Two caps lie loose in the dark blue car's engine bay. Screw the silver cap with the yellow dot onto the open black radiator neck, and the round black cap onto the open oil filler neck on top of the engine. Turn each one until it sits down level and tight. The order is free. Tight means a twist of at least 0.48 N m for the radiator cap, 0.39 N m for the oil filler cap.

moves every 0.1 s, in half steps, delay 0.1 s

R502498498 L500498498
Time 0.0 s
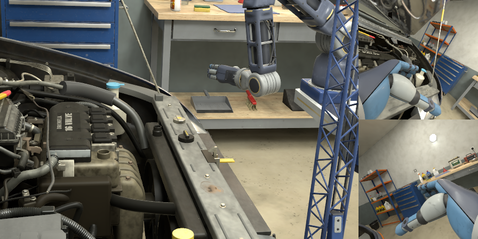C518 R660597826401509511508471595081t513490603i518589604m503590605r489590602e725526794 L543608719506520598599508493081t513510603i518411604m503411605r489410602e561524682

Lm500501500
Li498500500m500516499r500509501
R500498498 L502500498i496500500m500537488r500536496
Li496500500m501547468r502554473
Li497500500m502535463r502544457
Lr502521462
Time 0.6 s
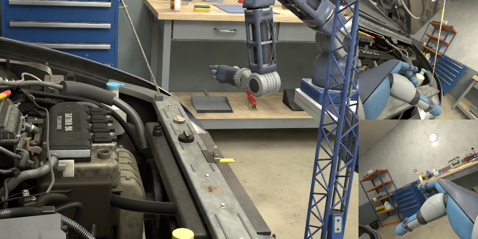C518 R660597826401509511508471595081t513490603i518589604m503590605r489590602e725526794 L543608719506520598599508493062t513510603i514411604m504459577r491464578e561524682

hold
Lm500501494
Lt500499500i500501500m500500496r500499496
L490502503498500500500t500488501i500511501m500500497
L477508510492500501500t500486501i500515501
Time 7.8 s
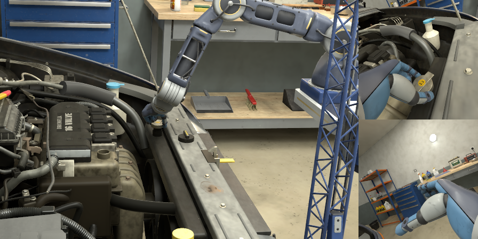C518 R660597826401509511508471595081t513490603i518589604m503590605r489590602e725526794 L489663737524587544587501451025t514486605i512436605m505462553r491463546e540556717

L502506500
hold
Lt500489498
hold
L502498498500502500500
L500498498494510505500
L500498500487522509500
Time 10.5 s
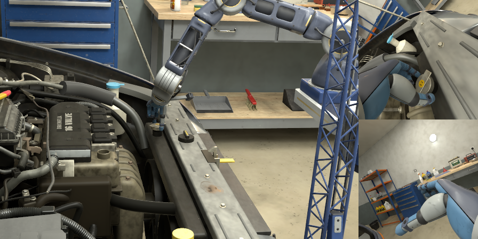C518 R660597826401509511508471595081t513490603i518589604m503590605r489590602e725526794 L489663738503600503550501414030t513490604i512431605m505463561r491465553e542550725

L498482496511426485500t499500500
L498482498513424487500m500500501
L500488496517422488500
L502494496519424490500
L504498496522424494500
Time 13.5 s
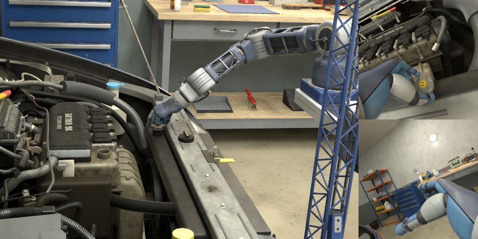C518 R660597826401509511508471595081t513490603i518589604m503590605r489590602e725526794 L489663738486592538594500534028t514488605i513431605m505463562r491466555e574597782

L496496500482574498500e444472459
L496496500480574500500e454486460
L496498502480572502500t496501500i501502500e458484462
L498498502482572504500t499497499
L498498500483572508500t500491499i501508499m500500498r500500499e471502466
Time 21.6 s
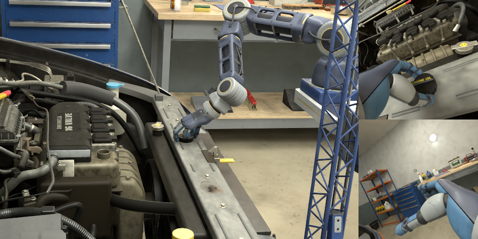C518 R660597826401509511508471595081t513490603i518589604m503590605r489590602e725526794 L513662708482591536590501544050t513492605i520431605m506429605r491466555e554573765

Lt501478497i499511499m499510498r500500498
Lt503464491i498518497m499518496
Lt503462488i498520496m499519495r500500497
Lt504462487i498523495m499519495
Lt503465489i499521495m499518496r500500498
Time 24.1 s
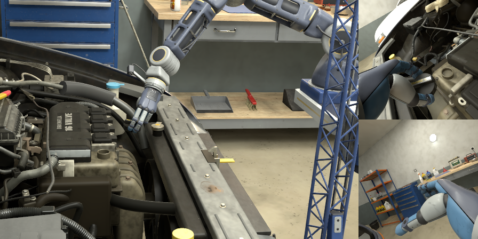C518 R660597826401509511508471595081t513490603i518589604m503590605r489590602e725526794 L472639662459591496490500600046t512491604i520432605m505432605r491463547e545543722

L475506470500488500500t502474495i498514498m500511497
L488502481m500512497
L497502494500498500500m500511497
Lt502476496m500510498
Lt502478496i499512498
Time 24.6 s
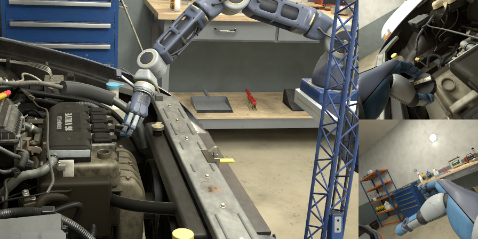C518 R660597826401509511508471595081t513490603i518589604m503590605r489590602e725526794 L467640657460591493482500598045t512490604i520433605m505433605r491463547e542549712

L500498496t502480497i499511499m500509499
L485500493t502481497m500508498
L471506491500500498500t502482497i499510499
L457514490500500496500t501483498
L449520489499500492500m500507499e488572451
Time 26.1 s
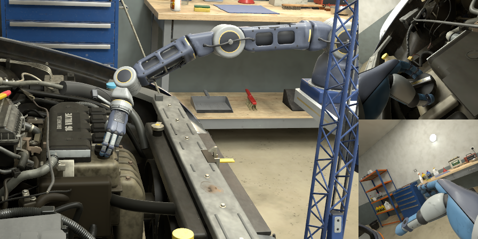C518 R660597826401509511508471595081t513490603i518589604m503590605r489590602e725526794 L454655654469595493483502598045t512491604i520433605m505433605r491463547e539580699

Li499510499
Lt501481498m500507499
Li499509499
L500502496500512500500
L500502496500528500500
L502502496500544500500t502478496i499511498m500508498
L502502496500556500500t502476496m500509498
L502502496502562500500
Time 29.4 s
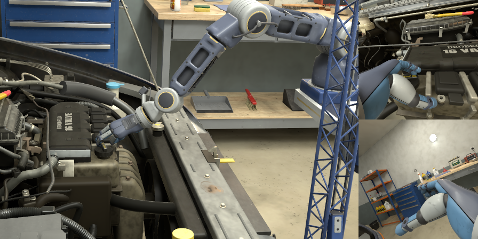C518 R659597826401509511508471595081t513490603i518589604m503590605r489590602e725526794 L458651664458577549576501565065t513498605i520422605m505418605r491466555e551556671

L531502491m499508500
L530502481m498509500
L523502470m498509500
L517504464m497507500
L505506463e507510483
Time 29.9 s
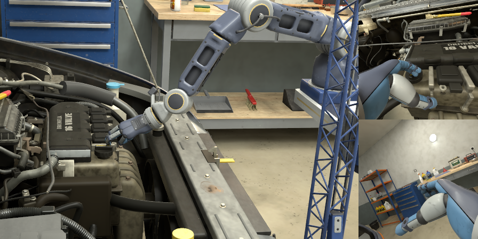C518 R660597826401509511508471595081t513490603i518589604m503590605r489590602e725526794 L464650662458576549577501564061t513498605i520423605m507427605r491466555e553553669

L495506466m497500500e499518490
L485506471m497497501e496520498
L478506478m497494501e492524503
L473506490m497492501e490526505
L470504501m498490501
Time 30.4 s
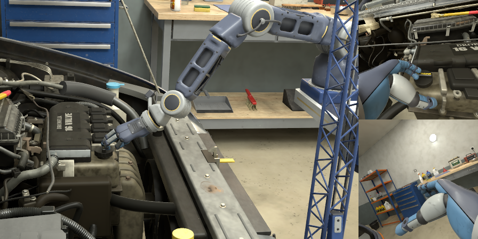C518 R660597826401509511508471595081t513490603i518589604m503590605r489590602e725526794 L461651655458577549576501565058t513498605i520423605m504431605r491466555e551558669

L473500512m499489501
L478500522m499489501
L487502529m500492500
L497502532m501496500
L507502532m502499500
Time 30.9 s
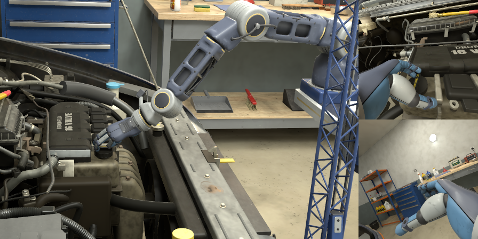C518 R660597826401509511508471595081t513490603i518589604m503590605r489590602e725526794 L455651660458577548576501565065t513498605i520423605m501418605r491466555e549559673

L514502527m503502500
L524502520m503506501
L529502511m503509501
L532502499m503512501
L531500489m501514500
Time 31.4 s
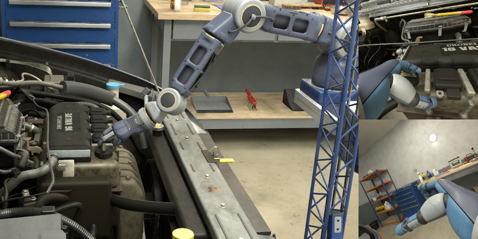C518 R660597826401509511508471595081t513490603i518589604m503590605r489590602e725526794 L460652665458577549576501565067t513498605i520423605m507414605r491466555e548554677

L523500488m499514500
Lm498511499
Lm498508499
hold
Lm498504500
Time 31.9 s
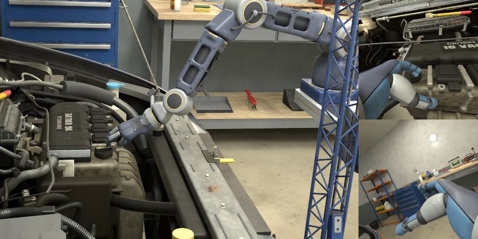C518 R660597826401509511508471595081t513490603i518589604m503590605r489590602e725526794 L463651664458577549577501564061t513498605i520423605m508426605r491466555e548553677

L504502496500496498500t500494500i500507500m497509500
L497490490495484488500t500488500i500513500m497513500
L491480485490470479500t500488500i500512500m498512500
L482480478485458471500t500489500i500511500m499505500
L473486472481452468500t500497500i500505500m500503500
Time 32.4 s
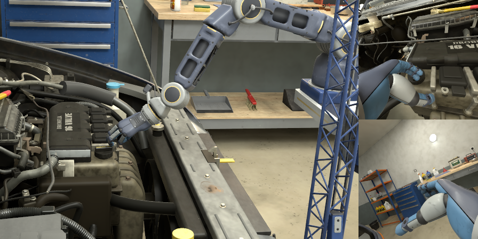C518 R660597826401509511508471595081t513490603i518589604m503590605r489590602e725526794 L462649662459582541569498573040t513489605i520434605m506437605r491466555e547550683

L467492473479448466500t500497500i500504500e471534575
L467500473479448466500t500499500i499500500m499500500e476558542
L476508476479456472500t500491498i499505499m500504499r500500499e481572512
L485518487486470479500t500497500i500501500m500501500r500500501
L493520491491486489500t501490498i500505499m500505499r500500499
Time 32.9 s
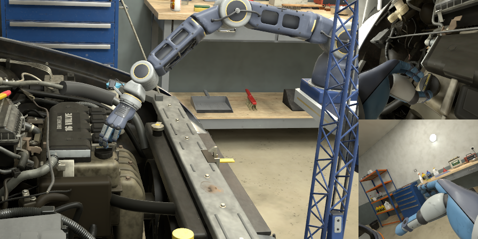C518 R660598826401509511508471595081t513490603i518589604m503590605r489590602e725526794 L455650654477597508527499596026t513480604i519442605m505441605r491466555e540564697

L497518494498502496500t500502501i500498501m500499501r500500501
L500510496500520498500e506496477
L502504496500534498500
L500502496498548498500i500499500m500496501
L500502496498556496500
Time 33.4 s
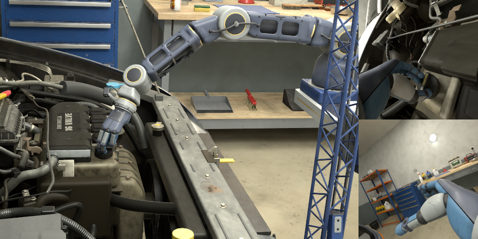C518 R660597826401509511508471595081t513490603i518589604m503590605r489590602e725526794 L454653653482598508541500591026t513481605i520440606m505444604r491466556e541564691

L500504496500560496500m500495502
L500504496500558496500t498500500
L500504498498552498500t496500499m500495502
L500504498498546498500t494499499i501502499
L500504500500542498500t492499499m501494502
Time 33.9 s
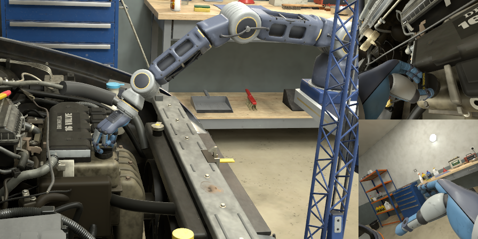C518 R660597826401509511508471595081t513490603i518589604m503590605r489590602e725526794 L454653653491599512580500560029t518482605i518439606m505443604r491466556e548564674

L500502500500540500500t491498499m501493502
L500502500500540500500t491499499i502500500m501495502
L498502502500540500500t493492499i502503500m500501501r500500499
L498502502500540500500t494484496i501507499m500505499r500500497
Re502500500 L500502504502536500500t494475493i501511498m499509497e521558470
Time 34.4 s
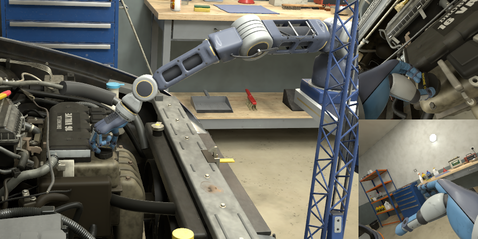C518 R660597826401509511508471595081t513490603i518589604m503590605r489590602e725526794 L453653652496599512595500530029t523482604i517439605m505443604r491466555e554574661

L500502504502522500500i502511498
Lt491480495i503510498m500503499r500500498
L500502504t489485497i503509499m501498501r500500498
L500502504502506500500t488490498i503507499m501495502r500500498
Lt488492499i503506500m500495502r500500498
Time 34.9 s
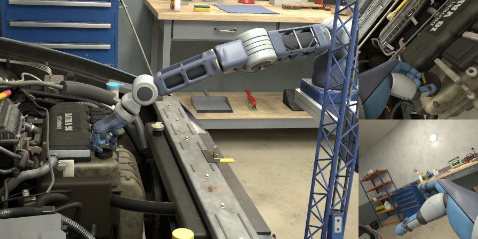C518 R660597826401509511508471595081t513490603i518589604m503590605r489590602e725526794 L454653652497599513598500520023t526479604i516438605m505449602r492466551e556578659

Lt487494499i503505500m500495502r500500498
L500502504502504500500t487496500i504504500m500496502r500499498
L501502506502492500500t487497500i504503500m500496501r500499500
L503502506500478500500r500500501
L503502508502466500500t488497500i503502500r500500502
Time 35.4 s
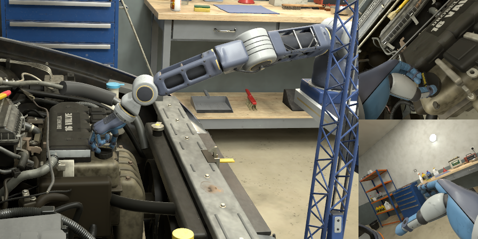C518 R660597826401509511508471595081t513490603i518589604m503590605r489590602e725526794 L453653652496599513597500526028t524482605i517439605m505444604r492465549e555574660

L505502506504454500500r500501503
L505494506504446502500
L506486503504442502500r500500502
L510458503509446511500t497502500i501498500m500496501
L518424504514454523500t498515501i501486501m501484502r500500502
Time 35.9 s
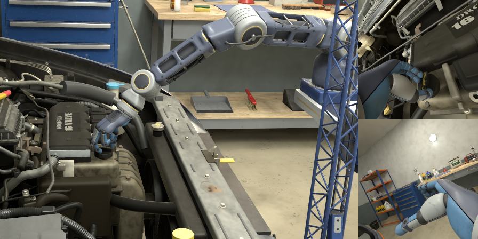C518 R660597826401509511508471595081t513490603i518589604m503590605r489590602e725526794 L454651653488598513574500568027t514480605i520440606m505441605r492466553e547558677

L527424506516466525500t499527499i500476500m500473501r500500502
L531452507514478519500t500526498i500476498m500474499
L531468507511482515500r500500501
L529468507511484513500i500493498e486480608
L527466506509484515500e494486587
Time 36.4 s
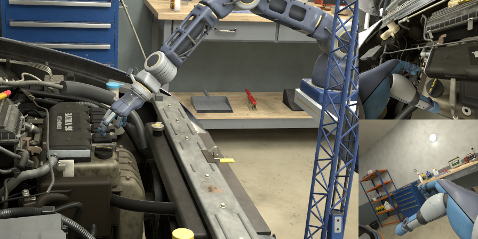C518 R660597826401509511508471595081t513490603i518589604m503590605r489590602e725526794 L460636656466592520554502584081t513509604i520413605m505411605r492466555e545542702

L537466507510482517500e500488586
L556458515512480519500e509480596
L560454519512480517500
L549466514507486511500
L533482509503492506500
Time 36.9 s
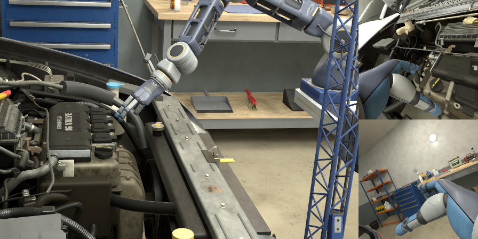C518 R660597826401509511508471595081t513490603i518589604m503590605r489590602e725526794 L471626659449584521539501592081t513510603i520411604m505410605r492466555e547537721

L516492503
hold
hold
hold
hold
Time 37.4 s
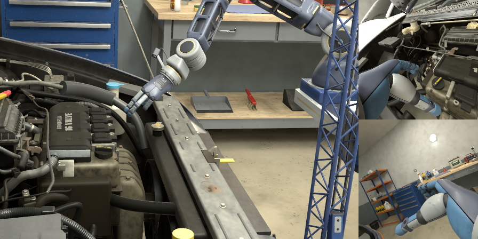C518 R660597826401509511508471595081t513490603i518589604m503590605r489590602e725526794 L475623660446582520536501593081t513510603i520411604m505410605r492466555e548536725

hold
L500500498
hold
hold
L502500498
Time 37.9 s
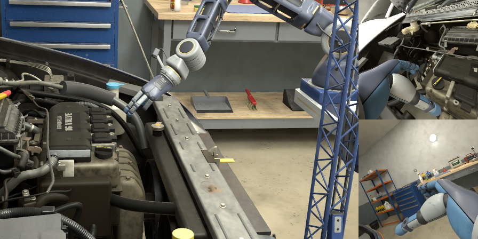C518 R660597826401509511508471595081t513490603i518589604m503590605r489590602e725526794 L475624660447582520536501593081t513510603i520411604m505410605r492466555e548536725

hold
hold
hold
hold
hold
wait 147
done
